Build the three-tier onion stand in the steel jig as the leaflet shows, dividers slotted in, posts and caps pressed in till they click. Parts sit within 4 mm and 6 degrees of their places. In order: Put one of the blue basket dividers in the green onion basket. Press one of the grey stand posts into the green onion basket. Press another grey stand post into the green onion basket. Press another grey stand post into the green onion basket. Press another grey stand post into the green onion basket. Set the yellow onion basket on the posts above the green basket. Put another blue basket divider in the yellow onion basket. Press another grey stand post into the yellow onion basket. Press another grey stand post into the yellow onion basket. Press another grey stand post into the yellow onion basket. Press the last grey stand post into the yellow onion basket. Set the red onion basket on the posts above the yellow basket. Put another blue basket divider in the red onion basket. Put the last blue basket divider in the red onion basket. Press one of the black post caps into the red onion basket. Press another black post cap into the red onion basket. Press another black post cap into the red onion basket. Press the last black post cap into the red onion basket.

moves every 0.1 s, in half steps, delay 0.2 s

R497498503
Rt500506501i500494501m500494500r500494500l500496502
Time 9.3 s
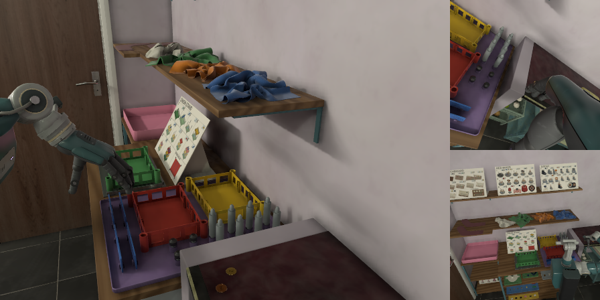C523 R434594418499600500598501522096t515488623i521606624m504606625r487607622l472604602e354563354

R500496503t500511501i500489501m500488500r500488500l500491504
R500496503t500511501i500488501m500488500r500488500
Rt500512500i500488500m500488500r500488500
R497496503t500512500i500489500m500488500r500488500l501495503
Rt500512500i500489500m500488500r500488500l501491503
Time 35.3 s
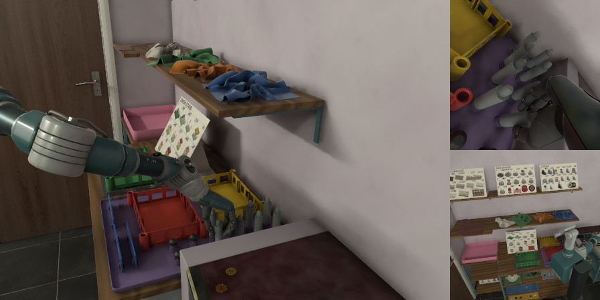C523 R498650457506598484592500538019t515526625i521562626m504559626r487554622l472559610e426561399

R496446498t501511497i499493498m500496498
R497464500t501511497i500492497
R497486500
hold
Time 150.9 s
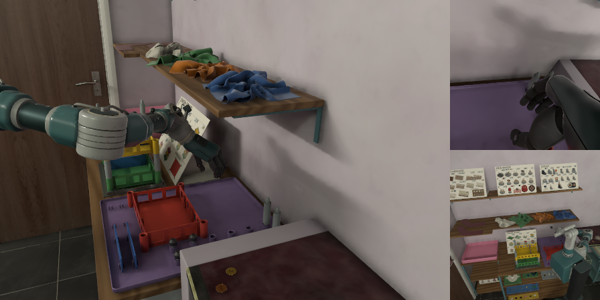C523 R492625504509596526596499472041t515519624i521575626m504575626r487575621l472578610e436563421

R593518442503522497500
R595518441503522500500
R593518442503522500500
R593516445502522499500
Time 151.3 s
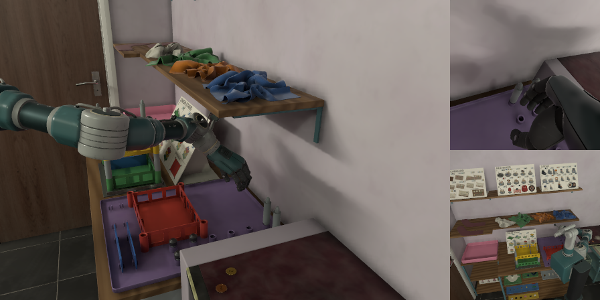C523 R512630492513596526591499458041t515519624i521575626m504575626r487575621l472578610e436563422

R593516445502520499500e512514559
R588516449502518499500e512516575
R569512458502514499500
R546512470502510499500
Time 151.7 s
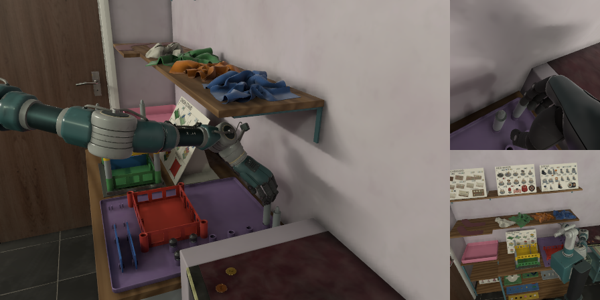C523 R533634480516595525583500445041t515519624i521575626m504575626r487575621l472578610e438566430

R521506484
R506502495499502498500
hold
hold
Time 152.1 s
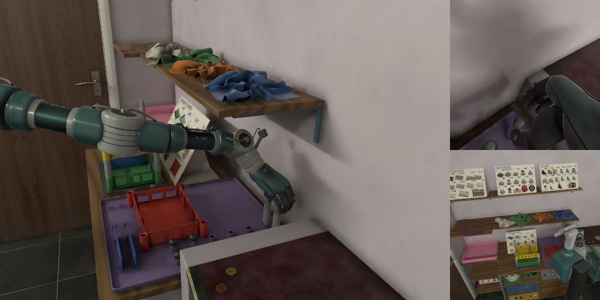C523 R542636475518595525580501440041t515519624i521575626m504575626r487575621l472578610e439569441

hold
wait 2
R493496501
R490494501
hold
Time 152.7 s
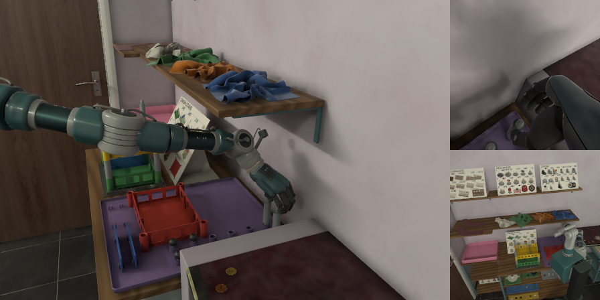C523 R542636475518595525580500440041t515519624i521575626m504575626r487575621l472578610e439570442

hold
hold
R494514502t500503501i500496500m500496500r500497500l500498500
R494532500t500505501i500494500m500494500r500495500l500497500
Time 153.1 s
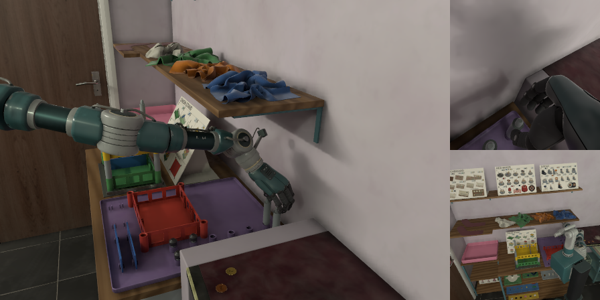C523 R542636475518595525580500440041t515519624i521575626m504575626r487575621l472578610e439569441

R494550500t500505500i500494500
R496554498502502499500t500506500i500494500m500494500r500495500l500497500
R493548501t500506500i500494500m500494500r500495500l500496500
R493536498i500494500m500494500
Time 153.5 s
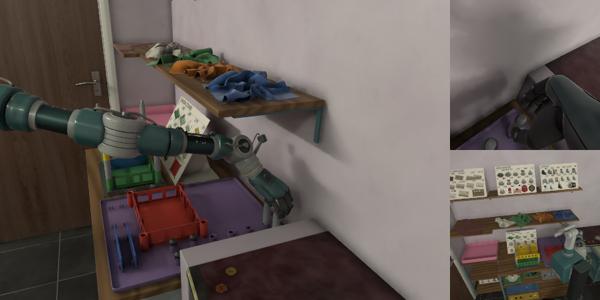C523 R542641475518595525580500440032t515523625i521570626m504570626r487571621l472575610e439572444

R493518498t499505500i500494500m500494500r500495500l500496500
Rt499506500i500494500m500494500r500495500l500495500
Rt500501499i500494499m500499499l500495500
Rt500503499i500498499m500498499r500495500l500494500
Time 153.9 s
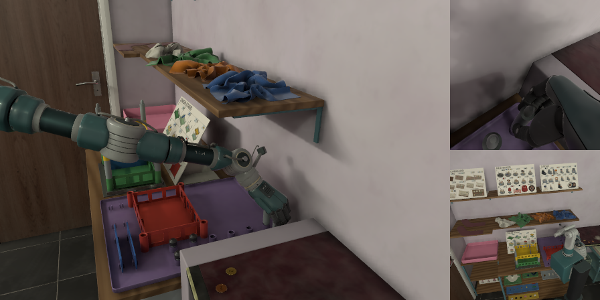C523 R542650475519595525580500439019t515529625i521562626m504563626r487566621l472571610e437578451

Rt501510497i500496498m501497498r500492500l500490500
R493492501t501516496i499495498m501495499l500490500
R492472499i499494498
R493452498i499493498
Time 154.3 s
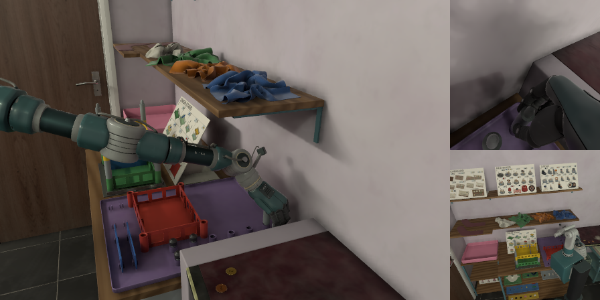C523 R542650475519595525580500439017t515529625i521560625m504562625r487559621l472563610e437578451

R493440498m500494497
R493446501
R493464501
R494484500
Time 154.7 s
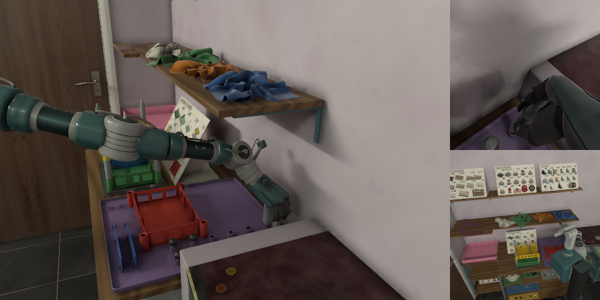C523 R542644475519595525579500439015t515531625i521560625m504563626r487555621l472556610e438573445

hold
hold
R478486496e500486473
R457474487
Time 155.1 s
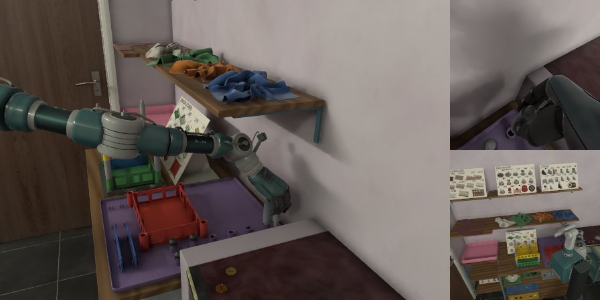C523 R542639475519595525579500439015t515531625i521560625m504562626r487555621l472556610e439571442

R429464480499500498500m500494498
R411460480t501516495i500491497m500493498
R396460487t501518494i500490497
R390462493
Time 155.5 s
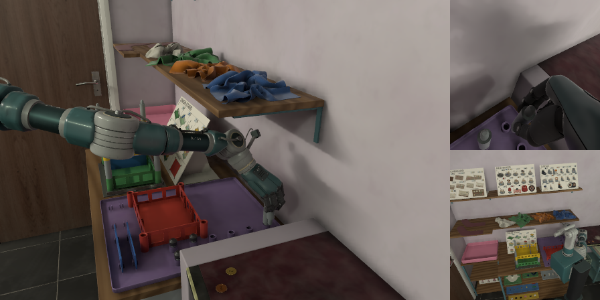C523 R535635473519595525579500439015t515531625i521560625m504562626r487555621l472556610e438567430

R385464499m501492497
R385466505
R384466511
R387468517498500501500
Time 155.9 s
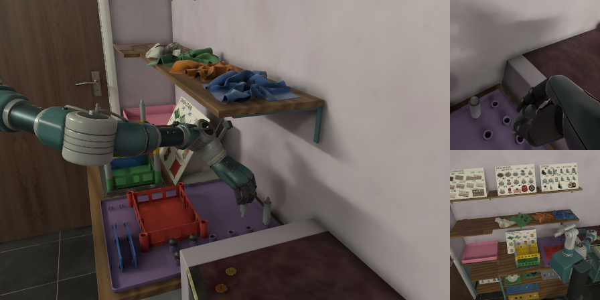C523 R513627471520595525579499439014t515532624i522560626m503563626r487555621l472556610e432561411

R388466524
R389466531
R393464538500498500500e500488497
R397464543
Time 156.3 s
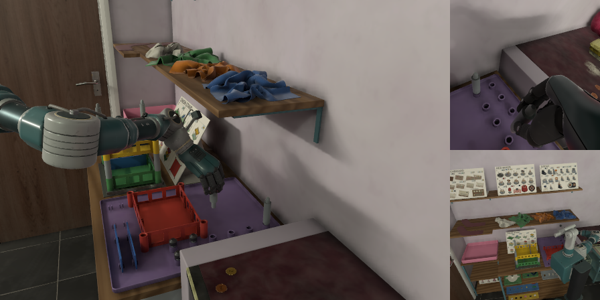C523 R491621473520595524579499439014t515532624i522560626m504563626r487555621l472556610e428559403

R397462550
R400462556498500501500
R406458563
R413458571
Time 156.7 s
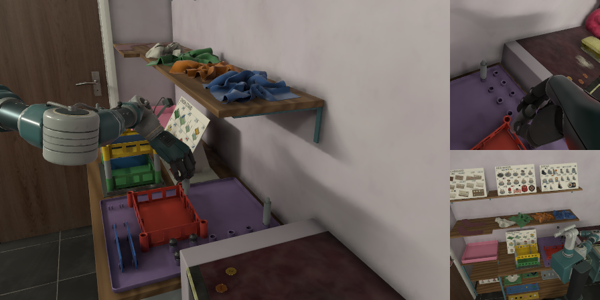C523 R470614481520595524580499439014t515532624i522560626m504563626r487555621l472556610e429558404

R418456577
R424456583e536494599
R429456589e532462616
R436454593t502516495
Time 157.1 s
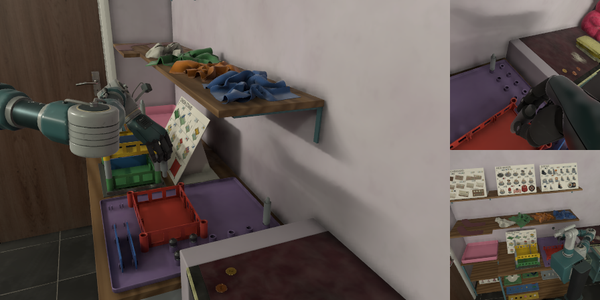C523 R453605495520595524580498439014t515532624i522560626m504563626r487555621l472556610e436559418

R444454597e512416620
R450456597e499418618
R459456599499498498500e487416613
R466460604e476420609
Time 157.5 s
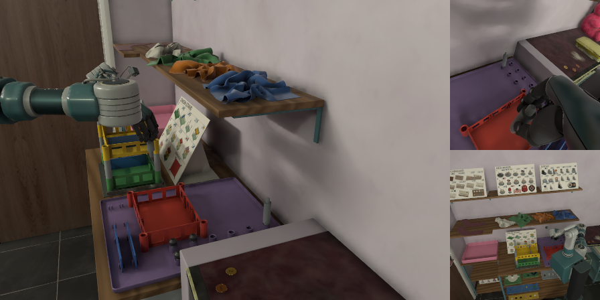C523 R440597513520595523579498439015t516532624i522560626m504563626r487555621l472556610e441548443

R476464609e463416604
R483470611e454420599
R490480610500500500500e445432598
R497492609e450464594
